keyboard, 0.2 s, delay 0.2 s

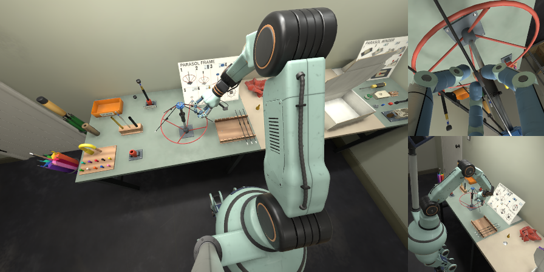R -27 601 453, -58 79 -19, -53 -55 -64, 17, tips 0 -17 147, 14 8 146, -15 8 146. Base. Camera 774, 0 89 46, 100 0 0

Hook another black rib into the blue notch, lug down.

> d12 r16 w4
